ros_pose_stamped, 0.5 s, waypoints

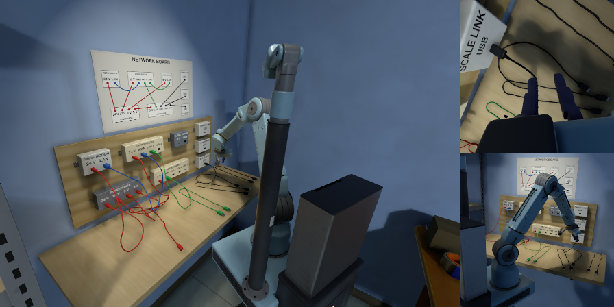R 610 -68 991, 39 -17 -91, -41 -91 -1, 25. Base. Camera -395 556 1496, 76 -54 -36, -56 -83 6
pose: {position: {x: 0.6101, y: -0.0675, z: 0.9908}, orientation: {x: 0.954, y: -0.207, z: 0.214, w: 0.042}}
gripper: {position: 0.0246}
base: {forward: 0.0000, left: 0.0000, turn_left: 0.000}

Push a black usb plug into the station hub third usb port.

pose: {position: {x: 0.5629, y: -0.1010, z: 0.9897}, orientation: {x: 0.797, y: -0.563, z: 0.178, w: 0.125}}
base: {forward: 0.0000, left: 0.0001, turn_left: 0.000}
